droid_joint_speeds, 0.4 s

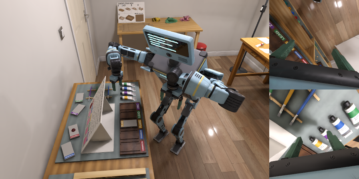R joints 151 72 -103 127 -77 94 136, 411 -324 105, 1 1 -100, -99 -17 -1, 72. L joints 153 39 -85 117 -61 99 -99, 407 144 214, 0 0 -100, 0 100 0, 110. Torso joints 256. Base. Camera 1152 521 972, -58 -52 -63, -66 75 -1

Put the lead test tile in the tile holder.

[-0.07, 0.00, -0.07, -0.77, -0.15, 0.06, 0.52, 0.35, 0.00, 0.00, 0.00, 0.00, 0.00, 0.00, 0.00, 0.00, -0.001, 0.000, 0.000, 0.000]
